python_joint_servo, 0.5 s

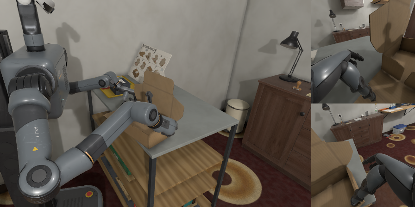R joints 8 61 -15 130 55 -59 79, 534 -176 941, 1 69 -73, 95 -24 -21, 71, tips 17 -13 122, 29 106 124, 6 44 75, -13 40 67. L joints -20 33 -9 138 31 -56 40, 455 189 861, 13 -53 -84, -99 -9 -10, 71, tips 17 13 122, 29 -106 123, 6 -44 75, -13 -41 67. Torso joints 620. Base. Camera 307 -894 1447, 23 86 -46, 97 -23 5
right.servo_j([0.136, 1.057, -0.268, 2.268, 0.960, -1.032, 1.382])
right.gripper.move(0.071)
right.move_thumb(0.017, -0.013, 0.122)
right.move_index(0.029, 0.106, 0.124)
right.move_middle(0.006, 0.044, 0.075)
right.move_ring(-0.013, 0.040, 0.067)
left.servo_j([-0.355, 0.570, -0.160, 2.412, 0.548, -0.969, 0.697])
left.gripper.move(0.071)
left.move_thumb(0.017, 0.013, 0.122)
left.move_index(0.029, -0.106, 0.123)
left.move_middle(0.006, -0.044, 0.075)
left.move_ring(-0.013, -0.041, 0.067)
torso.move(0.620)
base.move(0.000, 0.000, 0.000)

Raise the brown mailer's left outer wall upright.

right.servo_j([0.298, 1.167, -0.360, 2.323, 1.008, -1.197, 1.204])
right.move_index(0.029, 0.106, 0.123)
left.servo_j([-0.355, 0.569, -0.160, 2.411, 0.550, -0.969, 0.697])
left.move_index(0.029, -0.106, 0.124)
